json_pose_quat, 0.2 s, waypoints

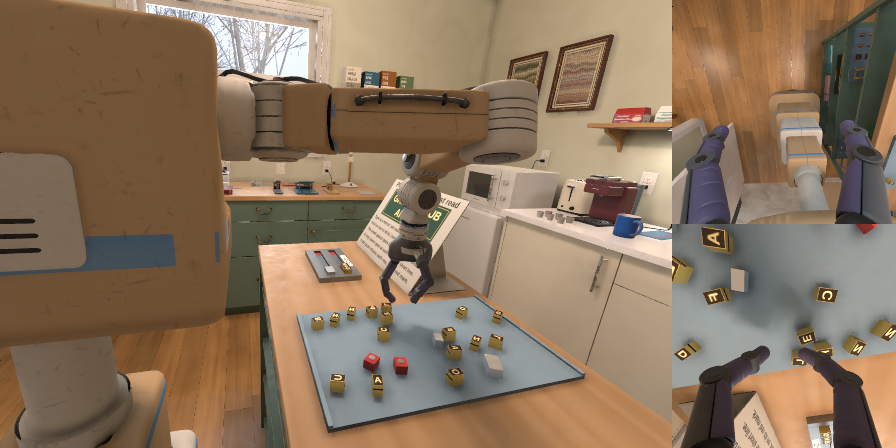R 125 -575 74, 5 -1 -100, 25 97 0, 33, tips 0 -25 146, 0 25 147. L 400 89 281, 0 0 -100, 0 -100 0, 126, tips 0 75 146, 0 -74 147. Base. Camera -433 -235 416, 92 -28 -27, -28 -96 6
{"right": {"position": [0.125, -0.575, 0.074], "rotation": [0.024, 0.126, 0.992, -0.001], "gripper": 0.033, "thumb": [0.000, -0.025, 0.146], "index": [0.000, 0.025, 0.147]}, "left": {"position": [0.400, 0.089, 0.281], "rotation": [0.001, -1.000, 0.000, 0.001], "gripper": 0.126, "thumb": [0.000, 0.075, 0.146], "index": [0.000, -0.074, 0.147]}, "base": [0.000, 0.000, 0.000]}

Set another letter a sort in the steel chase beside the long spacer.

{"right": {"position": [0.025, -0.612, 0.072], "rotation": [0.010, 0.154, 0.988, 0.001], "gripper": 0.032, "thumb": [0.000, -0.024, 0.146], "index": [0.000, 0.024, 0.147]}, "left": {"position": [0.399, 0.089, 0.281], "rotation": [0.000, -1.000, 0.000, 0.000]}, "base": [0.000, 0.000, 0.001]}
